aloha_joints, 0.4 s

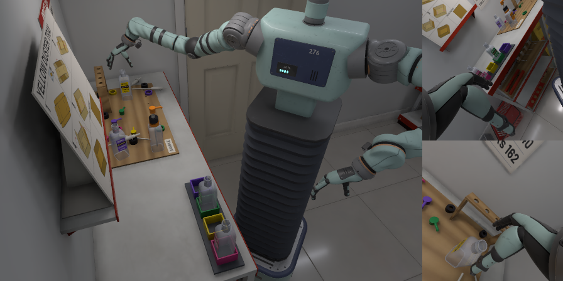R joints -25 50 78 61 78 -86 -5, 17 -831 189, 0 -1 -100, 65 -76 1, 81, tips 13 -10 104, 17 89 104, 3 89 105. L joints 65 85 -90 131 78 -30 14, 336 209 183, 0 0 -100, -50 87 0, 81, tips 13 10 103, 18 -89 104, 3 -90 105. Torso joints 402. Base. Camera 1014 160 879, -68 -34 -65, -46 89 1
[1.138, 1.485, -1.576, 2.284, 1.368, -0.531, 0.237, 1.00, 0.013, 0.010, 0.103, 0.018, -0.089, 0.104, 0.003, -0.090, 0.105, -0.444, 0.872, 1.367, 1.060, 1.362, -1.495, -0.086, 1.00, 0.013, -0.010, 0.104, 0.017, 0.089, 0.104, 0.003, 0.089, 0.105, 0.402, 0.000, 0.000, 0.000]

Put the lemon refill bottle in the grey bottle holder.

[1.138, 1.484, -1.576, 2.284, 1.368, -0.531, 0.238, 1.00, 0.013, 0.010, 0.103, 0.018, -0.089, 0.104, 0.003, -0.090, 0.105, -0.419, 0.860, 1.351, 1.000, 1.342, -1.441, -0.150, 0.96, 0.013, -0.006, 0.105, 0.017, 0.084, 0.105, 0.003, 0.084, 0.105, 0.402, 0.000, 0.000, 0.000]
